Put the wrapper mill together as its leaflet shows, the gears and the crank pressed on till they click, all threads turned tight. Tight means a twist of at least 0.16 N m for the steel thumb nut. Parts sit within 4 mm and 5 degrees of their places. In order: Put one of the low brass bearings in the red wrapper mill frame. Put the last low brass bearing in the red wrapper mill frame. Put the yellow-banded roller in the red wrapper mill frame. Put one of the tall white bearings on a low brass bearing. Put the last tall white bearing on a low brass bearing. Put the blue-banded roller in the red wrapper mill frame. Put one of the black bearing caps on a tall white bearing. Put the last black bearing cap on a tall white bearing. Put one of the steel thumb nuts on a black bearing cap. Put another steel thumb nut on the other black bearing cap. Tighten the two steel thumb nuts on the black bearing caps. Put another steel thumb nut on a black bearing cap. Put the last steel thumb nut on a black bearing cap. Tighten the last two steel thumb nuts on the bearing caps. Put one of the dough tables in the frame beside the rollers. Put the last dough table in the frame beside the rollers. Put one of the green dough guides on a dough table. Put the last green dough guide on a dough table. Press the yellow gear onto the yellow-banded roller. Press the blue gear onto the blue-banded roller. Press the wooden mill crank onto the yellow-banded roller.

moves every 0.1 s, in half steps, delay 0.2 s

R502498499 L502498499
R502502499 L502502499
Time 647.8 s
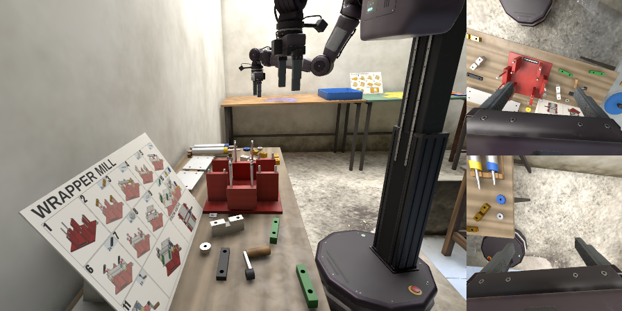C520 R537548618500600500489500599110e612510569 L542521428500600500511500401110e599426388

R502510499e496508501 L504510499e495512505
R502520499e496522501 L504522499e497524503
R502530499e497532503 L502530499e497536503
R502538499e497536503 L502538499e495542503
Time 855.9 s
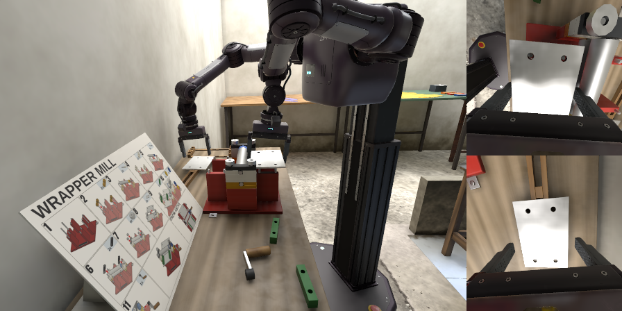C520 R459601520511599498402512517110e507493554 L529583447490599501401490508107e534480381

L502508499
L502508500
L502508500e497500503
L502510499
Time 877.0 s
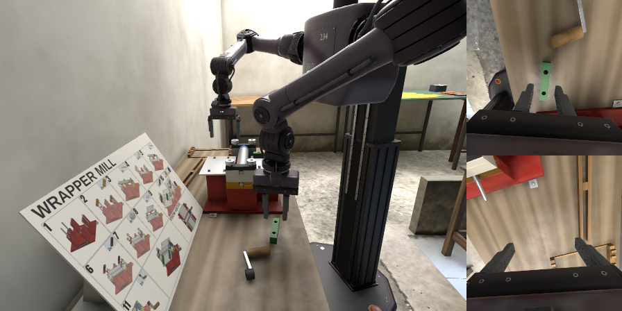C520 R492579515500600500403500525110e523479575 L528602392500600500403500524038e570493345

L501534504498498501500
L500538502
L500536502
L502528500
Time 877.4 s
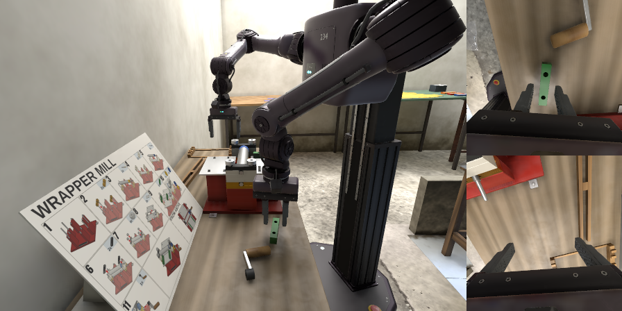C520 R492579515500600500403500525110e523479575 L528609393500600499403500523038e567496346

L502516500
hold
L502500500
L502498500502500500470
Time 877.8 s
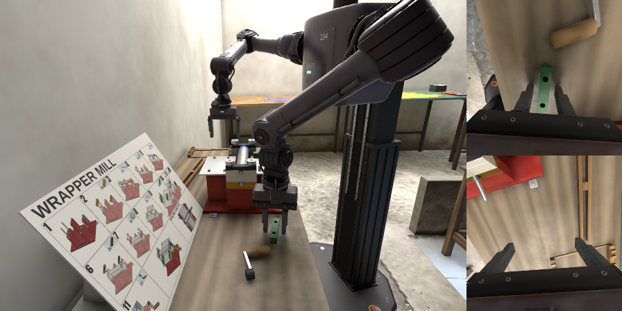C520 R492579515500600500403500525110e523479575 L528613393500600499403500524038e566499347

hold
hold
hold
hold
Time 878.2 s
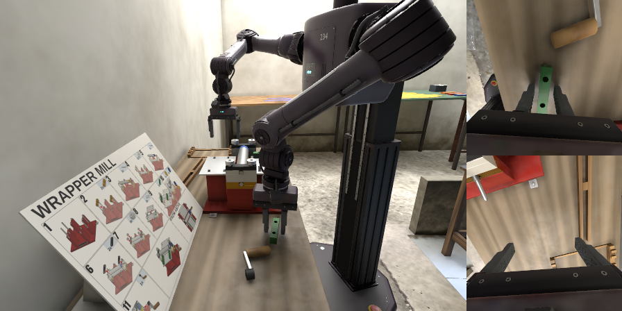C520 R492579515500600500403500525110e523479575 L528613393500600500403500524020e566499347

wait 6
L501500502
hold
hold
hold
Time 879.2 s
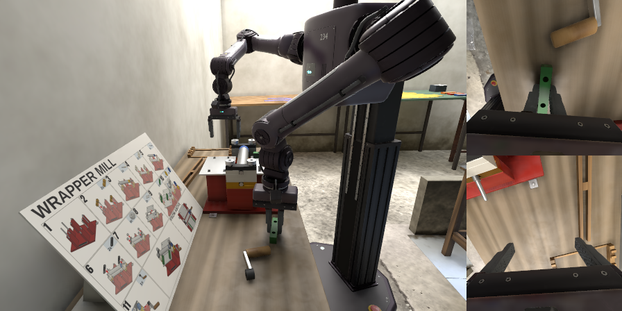C520 R492579515500600500403500525110e523479575 L528613393500600500403500524017e566499347

R490498481498500500460 L502480499
R478498457498500501460 L502458500498502500500
R466500431495500503460 L501444513500514500500e498470500
R453500411493500502500 L502434525500526500500e490462506
R445498401491500502460 L501422537500540500500
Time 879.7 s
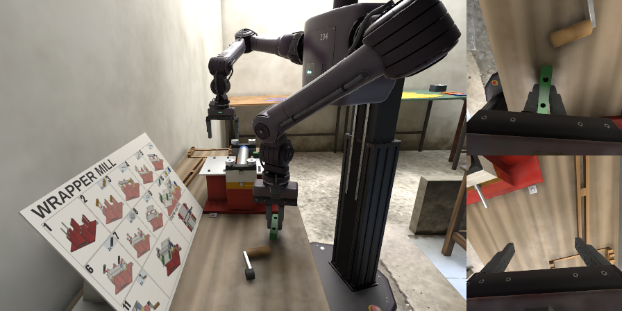C520 R487579506499600498403499525103e517478568 L528605394500600500404500528017e567495346

R442498396491500502464 L502414550500552500500
R442498394491500502500e455504408 L504408557498558500500
R443498392491500504500e462506406 L502406558498560500500
R441498394491500504500e470512408 L501406560500560498500
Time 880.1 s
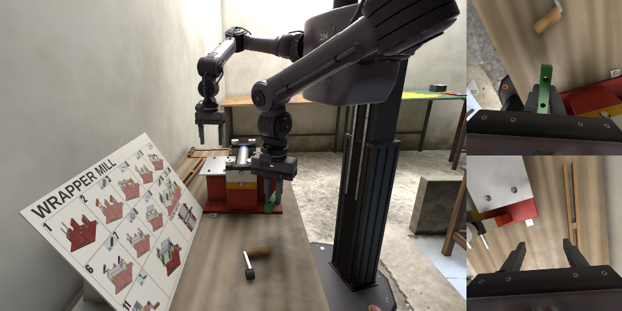C520 R474579483498600492403500525053e506478549 L528586404499600500421499561017e564485348

R440500396491500504500e475518403 L502410563500562498500e467432539
R440504396491500504500e482522400 L503432567500568500500e464434544
R445512401491500504500 L503458569500572500500e458456549
R454536416493500504500 L502482565500566498500e458476545
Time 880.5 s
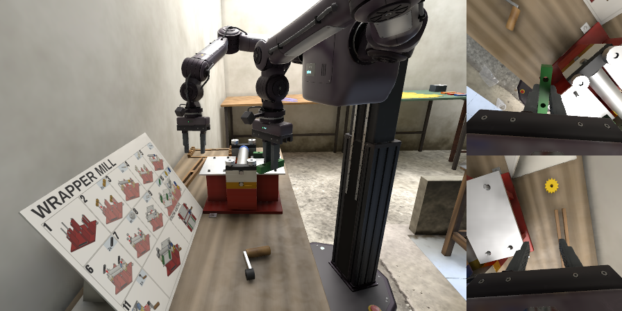C520 R462579462497599486403500525053e501481528 L528569416499600499453500588017e556472356

R462560432493500502500 L500500556500554498500
R471574451 L500526541500540500500
R481576468497500503500 L501546529502528500500
R492562483 L504546516502514500500
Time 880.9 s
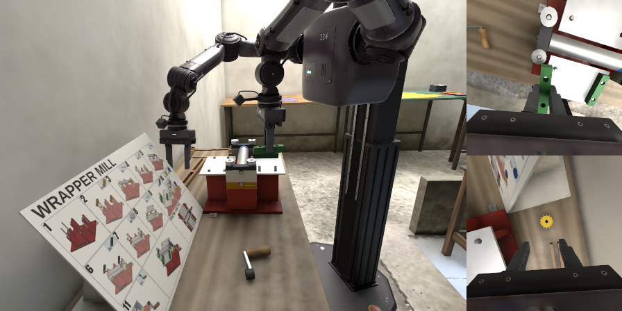C520 R452592443496598481403501525053e501493508 L528568430500600499501501600017e547469366

R497544495 L505534505
R500520500 L502518500500502502500
hold
R501498504 L501498502
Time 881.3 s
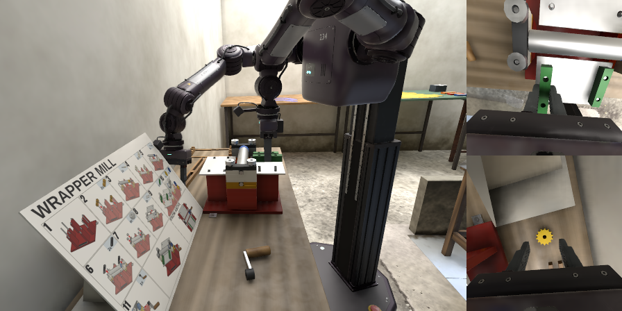C520 R450602440495598480403500525053e503501502 L528576432500600500508500600017e544474368

hold
hold
hold
R503498505
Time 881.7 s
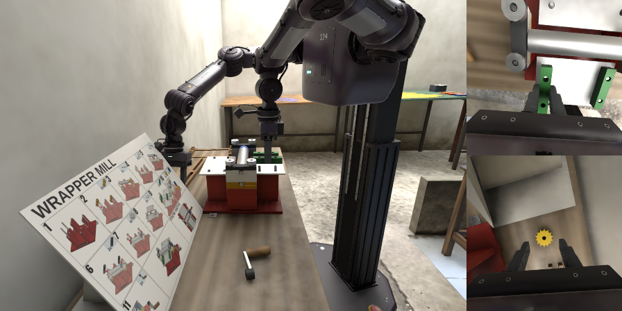C520 R450602440494598480403500525053e503501502 L528576432499600500508500600017e544474368

R502498507
R502498507
hold
hold
hold
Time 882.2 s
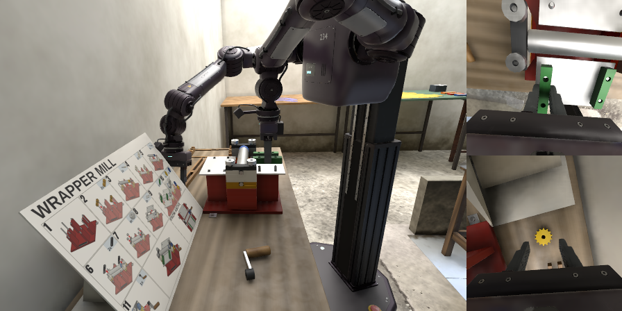C520 R450602441494598480403500525053e503501503 L528576432499600500508500600017e544474368

L501502502
L503506503
L503508503500498500500
L501510502
L502510500500500500500
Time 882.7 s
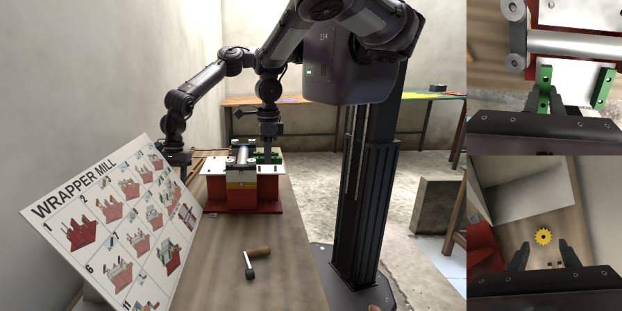C520 R450602441494598480403500525053e503501503 L528577432499600500508500600017e543475368

L502508500
L502508500
L502510500
L502510500
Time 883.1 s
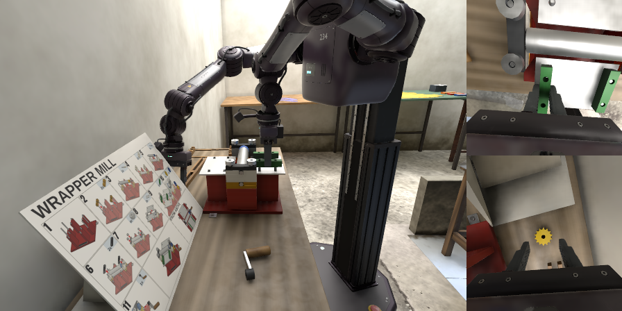C520 R450602441494598480403500525053e503501503 L528579432500600500508500600017e543476369

L501508502
L501508502
L502508500500500500514
L504506501
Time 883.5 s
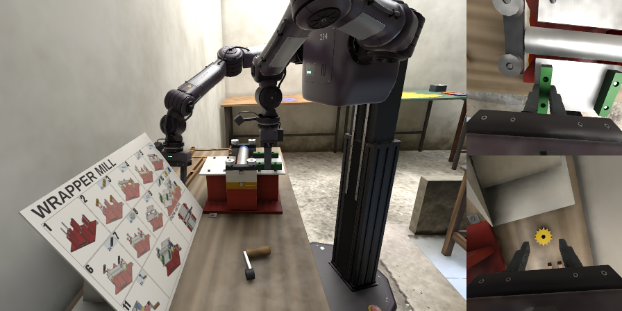C520 R450602441494598480403500525053e503501503 L528582432500600500508500600017e542478369

hold
hold
hold
hold
